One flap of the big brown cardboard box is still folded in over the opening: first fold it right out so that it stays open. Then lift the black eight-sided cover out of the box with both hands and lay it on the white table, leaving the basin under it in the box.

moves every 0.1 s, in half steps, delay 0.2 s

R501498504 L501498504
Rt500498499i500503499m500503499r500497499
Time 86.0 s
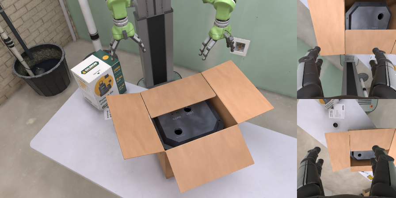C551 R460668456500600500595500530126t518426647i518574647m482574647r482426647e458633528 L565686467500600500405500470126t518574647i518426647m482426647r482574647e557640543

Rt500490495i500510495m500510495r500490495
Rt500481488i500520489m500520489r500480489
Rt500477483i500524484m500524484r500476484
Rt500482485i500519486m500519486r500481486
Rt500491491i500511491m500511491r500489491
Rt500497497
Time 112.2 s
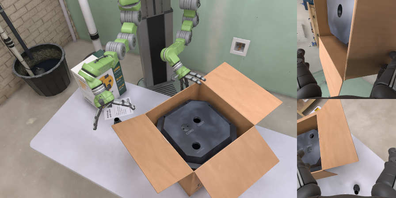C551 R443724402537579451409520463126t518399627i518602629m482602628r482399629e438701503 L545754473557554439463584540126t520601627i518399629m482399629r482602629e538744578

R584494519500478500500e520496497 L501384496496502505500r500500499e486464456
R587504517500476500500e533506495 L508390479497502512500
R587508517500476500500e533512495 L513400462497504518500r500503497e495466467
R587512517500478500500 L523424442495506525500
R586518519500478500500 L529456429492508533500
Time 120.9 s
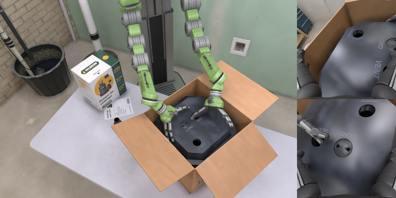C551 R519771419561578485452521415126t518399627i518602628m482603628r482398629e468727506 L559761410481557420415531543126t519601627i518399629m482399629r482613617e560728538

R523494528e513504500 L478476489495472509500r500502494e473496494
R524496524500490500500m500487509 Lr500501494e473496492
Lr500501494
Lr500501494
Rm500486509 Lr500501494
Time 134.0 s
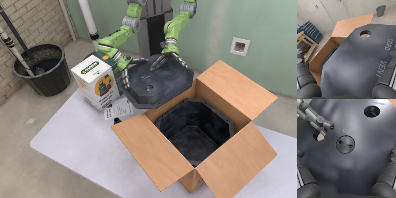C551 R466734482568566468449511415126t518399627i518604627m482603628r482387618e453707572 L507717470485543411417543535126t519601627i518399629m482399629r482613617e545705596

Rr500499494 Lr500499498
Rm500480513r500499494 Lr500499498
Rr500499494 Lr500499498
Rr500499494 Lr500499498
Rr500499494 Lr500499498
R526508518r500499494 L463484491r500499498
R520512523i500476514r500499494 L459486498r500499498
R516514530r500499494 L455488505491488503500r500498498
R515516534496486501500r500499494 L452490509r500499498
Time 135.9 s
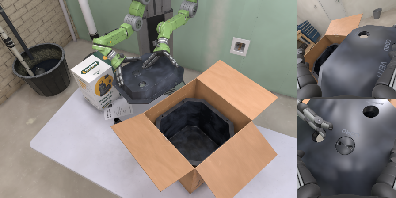C551 R453743497568567469450510414126t518399627i518604627m482603628r482387617e457707578 L493726486482542411415539535126t519601627i518399629m482399629r482613617e548708605

R507536546500488506500r500499494 L455508512494480498500r500499498
R507538548502488507500r500499494 L455510512494480500500r500498498
R509540548503486509500i500476514r500499494 L460516509495478503500r500499498
R511542547505486510500r500499494 L464522508498476506500r500498498
R514544544509486511500r500499494 L469526505503476509500r500498498
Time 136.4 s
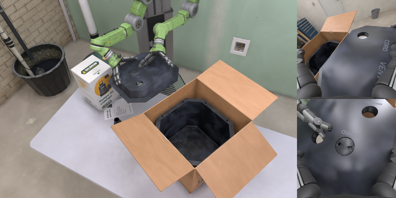C551 R447749505566570472452510413126t518399627i518603628m482603628r482387618e458707579 L488735494482544412413535535126t519601627i518399629m482399629r482613617e550710607

R520544539512484514500m500477515r500499494 L473528500505474512500r500498498
R523540536512484514500r500499494 L478526496505474512500r500498498
R527536535514484515500r500499494 L481524494507474512500r500498498
R530534534514484515500r500499494 L484520491509474513500r500498498
R532532532515482513500r500499494 L486518490509474511500r500498498
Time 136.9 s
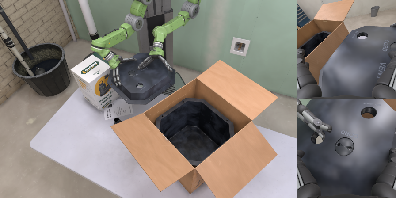C551 R444757510558579483455515412126t518399627i518602629m482602628r482387618e458708579 L487748501481552417409522535126t519601627i518399629m482399629r482613617e552712609

R533528531515484513500m500478514r500499494 L487514488507474511500r500498498
R533526531515484513500r500499494 L488512486508474509500r500498498
R535524531514484510500r500499494 L488508486508474509500r500498498
R535524531512484508500r500499494 L488504486508476507500r500498498
R534522533512486508500i500478513r500499494 L486498483507476504500r500498498
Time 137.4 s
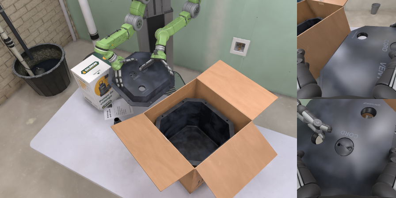C551 R446760513549587497458520412126t518399627i518602629m482602628r482387618e457708579 L489758505479560423405507531126t519601627i518399629m482399629r482613617e554713611

R532518532510486507500m500479514r500499494 L485494481506478502500r500498498
R531518530509486505500r500499494 L483492478504478501500r500498498
R501498502500500500500i500479513r500499494 L501498502500498500500r500498498
Rm500480513r500499494 Lr500498498
Ri500481512r500499494 Lr500498498
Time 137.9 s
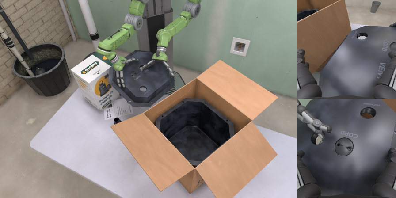C551 R446761514545589501458523412126t518399627i518600630m482601630r482387618e457708579 L489761507476562425405503532126t519601627i518399629m482399629r482613617e554713612

R501496504500498500500m500483511r500503501 L507498504502488507500r500499497
Ri500507496m500502499r500508508 L517508507507478511500r500495503
R501500502500500500500i500517490m500515491r500509509 Lr500494506
Ri500517489m500517489r500506505 Lr500494505
R502500501500502500500i500510492m500512491 L512506508503486509500r500497502
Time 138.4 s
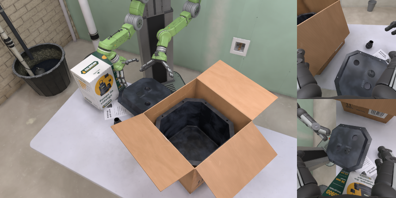C551 R446761513545589501457522412126t518399627i518592636m482590638r482396628e457708579 L488760506475562425407506536126t519601627i518399629m482399629r482605626e554713611

R500498500500500500500
hold
R501500502 L501498502500498500500
R501500502
Lt500498502i500501501m500501501r500502498
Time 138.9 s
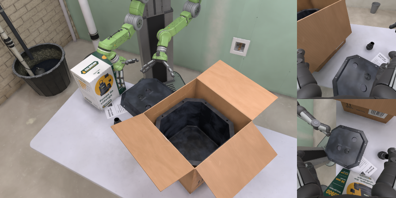C551 R446761513545589501457522412126t518399627i518600630m482602629r482401633e457708579 L490761507477562425405502530126t519601627i518399629m482399629r482599633e554713612

Lt500492507i500508506m500508506r500496502
Lt500482514i500518513m500518513r500488508
Lt500476516i500524515m500524515r500484510
Lt500480512i500520512m500520512r500487507
Lt500489506r500493502
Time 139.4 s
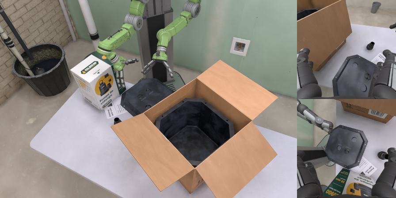C551 R446761513545589501457522412126t518399627i518600630m482602629r482401633e457708579 L490761507478562425405502530126t519584641i518414640m482414640r482584643e554713612

Lr500499499
Lr500498500
Li500501500m500501500r500499500
Rt500502501i500501500m500498501r500498497 Lt500501500
Rt500508508i500493506m500491507r500505503 Lr500499500
Rt500518514i500482512m500482513r500514509
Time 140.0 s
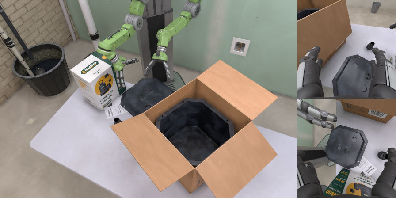C551 R446761513545589501457522412126t518399627i518600630m482602629r482401633e457708579 L490761507478562425405502530126t519573647i518426647m482426647r482575647e554713612

Rt500523516i500476515m500477515r500519511
Rt500519512i500480512m500480512r500515508
Rr500508502
Ri500494503r500502500
Rr500500498
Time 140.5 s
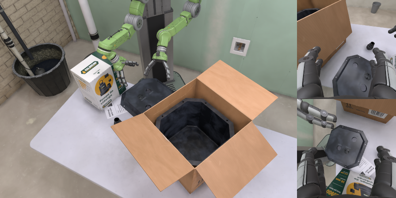C551 R446761513545589501457522412126t518424645i518578645m482578645r482426648e457708579 L490761507478562425405502530126t519574647i518426647m482426647r482574647e554713612

hold
R500508500500496500500 L499504504500504494500
R499518498500490500500 L498514508501510484500
R495528496501482502500 L496522513499516475500
R492532498501478502500 L492522519499522468500
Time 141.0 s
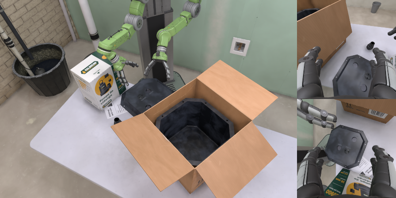C551 R446762513545589501459522411126t518426647i518574647m482575647r482426647e456709578 L490761507478563425405505532126t519574647i518426647m482426647r482574647e554713611

R493534502504478501500 L492522521499524468500
R493532502504478501500 L491520522499524468500
R493530502502476501500 L495522524501524469500
R493528502502476501500 L495518524501524469500
R495526503502476501500 L496520522498524470500
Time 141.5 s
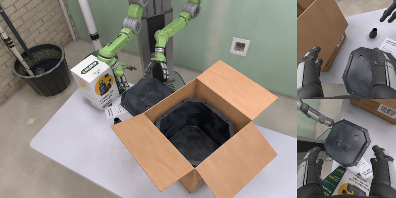C551 R444771513543589512477524406126t518426647i518574647m482574647r482426647e453711573 L488768512482568429418529549126t519574647i518426647m482426647r482574647e554713610

R495526503502476501500 L496520522498524470500
R495524503502476501500 L498518522499524468500
R495520503502478501500 L498516522501524469500
R495518503502476499500 L498516520500526471500
R498518501502476499500 L500516521500526471500
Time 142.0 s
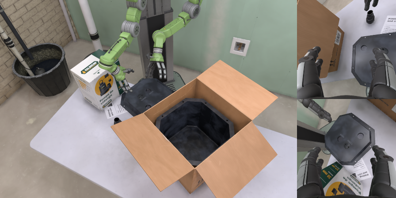C551 R442778514539589523498526404126t518426647i518574647m482574647r482426647e451714567 L487773518487572432442550564126t519574647i518426647m482426647r482574647e553713609

R498516501501476498500 L502516521498526470500
R498514501501476498500 L501514519498524470500
R497514503501476498500 L501514519500524471500
R499512504502476499500 L501514519500524471500
R499510502502478499500 L503514520501526469500
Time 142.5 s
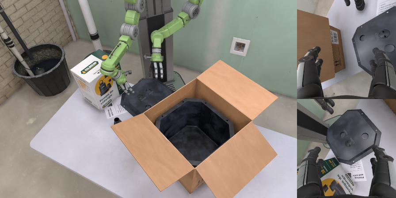C551 R441783514535588533519528406126t518426647i518574647m482574647r482426647e450715563 L487777523491575434473561574126t519574647i518426647m482426647r482574647e552713608

R499510502501478498500e496496484 L503512520501526469500
R499510502501476498500e498494485 L505512518500526471500
R499508502501476498500e498498485 L505512518500526471500
R499508502501476498500e500504485 L507512519500524471500
R499506502501476496500e500502485 L503508518500526471500
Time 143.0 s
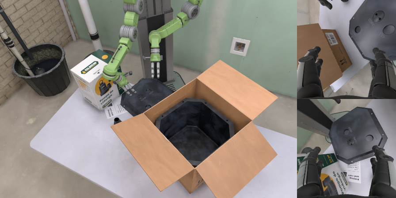C551 R441786514529586541539529413126t518426647i518574647m482574647r482426647e449715559 L487781527497577436507564577126t519574647i518426647m482426647r482574647e551712608

R502506501501476496500 L506508516500526471500
R502506501503476497500e500492485 L506510514501526469500e498502499
R502504501502476499500 L506510514501524469500e495502496
R501504502501478496500 L506508514500524471500e495500496
R501504502501478496500 L508508517502524471500e496496499
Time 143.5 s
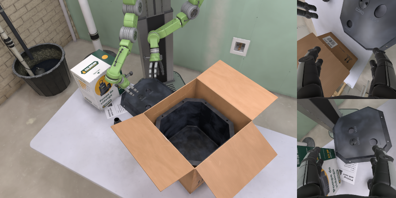C551 R440788515521585549558529424126t518426647i518574647m482574647r482426647e449714555 L489784531503578437542556571126t519574647i518426647m482426647r482574647e550712607

R502502501501476496500 L510506515503526470500
R502502501503476497500 L509506513503526470500
R502502501503476497500 L509506513501524469500
R502502501503478497500 L509504513500524471500
R502500501501478496500 L509504513502524471500
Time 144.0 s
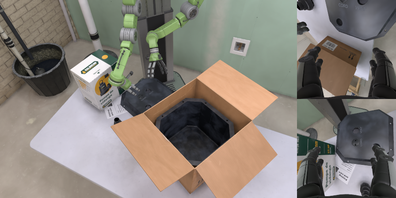C551 R440789515513583554573528438126t518426647i518574647m482574647r482426647e450715552 L491786534510577437570540560126t519574647i518426647m482426647r482574647e549712606

R502500501502476494500 L509504513503524470500
R504500501504476495500 L509502513503524470500
R504500499503476497500 L509502511503524470500
R502500499503478497500 L509502511503524470500
R502500499504478495500 L510502509503524470500
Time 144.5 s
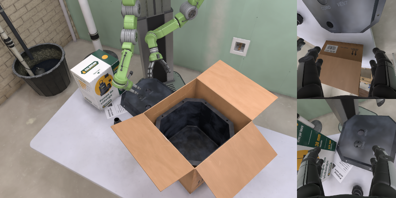C551 R441789514505581558586527456126t518426647i518574647m482574647r482426647e451715550 L493787537517575436589517543126t519574647i518426647m482426647r482574647e548712606

R504498499504476495500 L512502510505524470500
R504498499501478496500 L509500511505524470500
R504498499501478496500 L509498511503524468500
R504498501503480497500 L510498509503520470500
R502498501503484497500 L508500509503518476500
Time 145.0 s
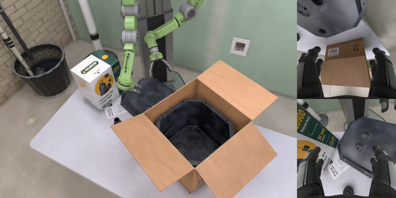C551 R441789514496580560594524475126t518426647i518574647m482574647r482426647e452716549 L495787540523572434597489522126t519574647i518426647m482426647r482574647e547712606

R502498501502490499500 L505500506503512484500
L503500503500506492500
hold
hold
hold
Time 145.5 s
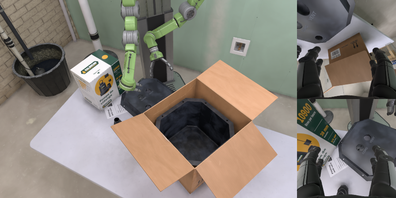C551 R441789514491578562596523485126t518426647i518574647m482574647r482426647e453716548 L497787541526569433596473510126t519574647i518426647m482426647r482574647e547712605

Lt500502499i500498499m500498499r500502499
Lt500509495i500490495m500490495r500510495
Lt500519488i500480489m500480489r500520489
Lt500523483i500476484m500476484r500524484
Lt500519485i500481486m500481486r500519486
L501498502t500509491
Li500495496m500495496
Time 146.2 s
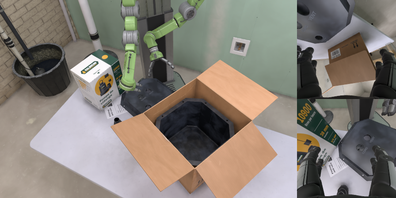C551 R441789513491578562596523485126t518426647i518574647m482574647r482426647e453716548 L497787541526569433596474510126t519596633i518406635m482406635r482595635e547712605

hold
hold
Rt500498499i500502499m500502499r500498499
Rt500490494i500510495m500510495r500490495
Rt500481488i500520489m500519489r500480489
Rt500477483i500524484m500524484r500476484
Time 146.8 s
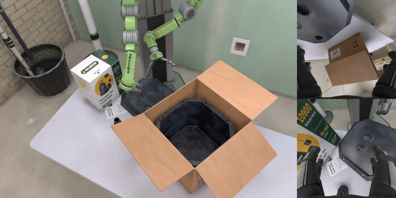C551 R441789513491578562596523485126t518423645i518576646m482577646r482424645e453716548 L497787541526569433596474510126t519600627i518399629m482399629r482602629e547712606

Rt500482486i500519486m500519486r500480486
Rt500491491
Rr500495496
Ri500502498
hold
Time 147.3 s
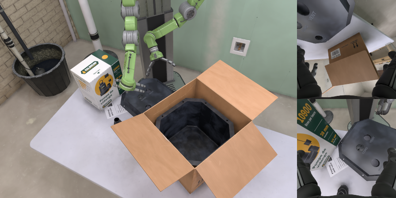C551 R441789513491578562596523485126t518400628i518600630m482601629r482398629e453716548 L497787541526569433596474510126t519600627i518399629m482399629r482602629e547712606

R501502502 L499504502
R501512502e500514500 L499514502e500514500
R499528502e500530500 L501526502e500530500
R499542502e500542500 L502540501e500540500
R500550500e501548498 L502550501e496544499
R501554502e501550498 L499554502e496548499
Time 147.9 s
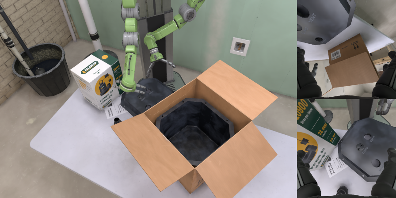C551 R441795514491578561596523485126t518400628i518600630m482601629r482398629e453721548 L497793541526569433596474510126t519601627i518399629m482399629r482602629e546717605

R501550502e500550500 L499550502e498550499
R501544502e499548502 L501546502e502548501
R500544500e500548500 L501546502e502548501
R501546502e500546500 L501546502e500548500
R501544502e500544500 L501544502e500546500
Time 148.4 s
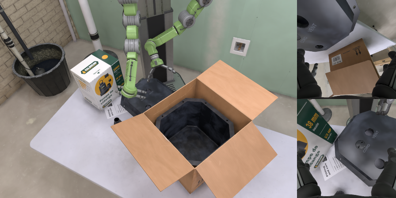C551 R441808513491578562596523485126t518400628i518600630m482601629r482398629e453734548 L497806541526569433596474510126t519601627i518399629m482399629r482602629e546729605

R499542502e500544500 L502542501e500542500
R500542500e500544500 L500542500e500542500
R501542502e500544500 L499542502e500544500
R502538501e499542502 L499538502e502544501
R499528502e499536502 L501528502e506538502
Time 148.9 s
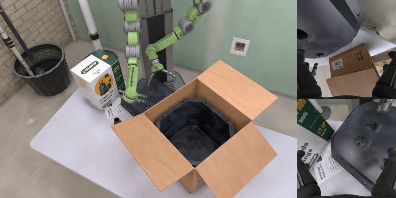C551 R441820514491578562596523485126t518400628i518600630m482601629r482398629e453746548 L497818541526569433596474510126t519601627i518399629m482399629r482602629e546741605

R499514502e499522502 L501514502e504524501
hold
hold
hold
hold
R504506499 L500508500
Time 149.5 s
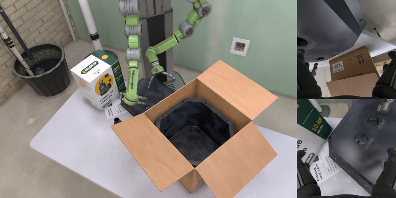C551 R441823514491578562596523485126t518400628i518600630m482601629r482398629e453750548 L497821541526569433596474510126t519601627i518399629m482399629r482602629e547746605

R505514497 L497516497
R505520497 L495522496
R507522498e501502490 L493524496
R508524500e502502492 L495526494
R510524503e503502497 L494524492
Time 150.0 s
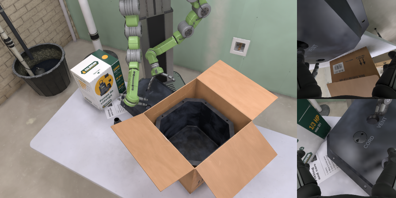C551 R442827513491578562596523485126t518400628i518600630m482601629r482398629e453751546 L496826540526569433596473510126t519601627i518399629m482399629r482602629e544747605

R510520507 L494522492
R508516507 L494518492
R508514509 L495516494
R506512508 L497512495
R503506511500498500500 L500506494500498500500
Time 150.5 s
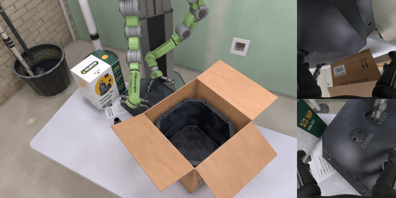C551 R444833514491578562596523485126t518400628i518600630m482601629r482398629e454752546 L494831537526569433596474510126t519601627i518399629m482399629r482602629e540749603

R502504513501496498500 L498502491499496502500
R502502515502494499500 L498500491498494501500
R501504519504490499500 L499498489496492501500i500499499
R501504523506488500500 L498496487496488501500
R504506528507484498500 L494496484493484502500
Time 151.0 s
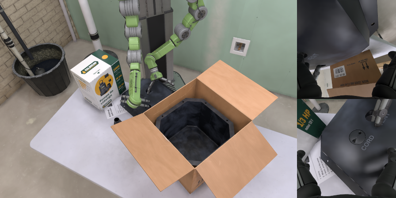C551 R444834515490578562596523487126t518400628i518600630m482603628r482398629e454753547 L494832536527569433596474512126t519601627i518398628m482399629r482602629e539750602

R503508532507482498500 L493494481493482504500
R502508536509480498500 L494492479493482504500
Rm500495504 L497490480493480504500
Rm500493506 Li500504503
Rm500492507 Li500505504
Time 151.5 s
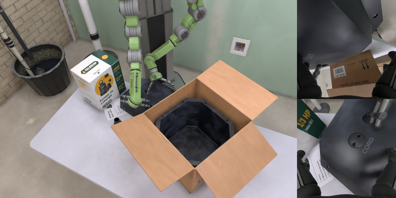C551 R445834516489578562596524487126t518400628i518600630m482607624r482398629e455753547 L493832535528569433596474513126t519601627i518394626m482399629r482602629e538750602

Rm500490507 Li500506505
Rm500489508
R499508533509478497500m500488509 L499490483i500507506
R498508535m500489508 L497488480491478508500i500509507
R500504535m500488508 L498484479491478510500i500510507
R502500534509476498500 L501478475i500511508
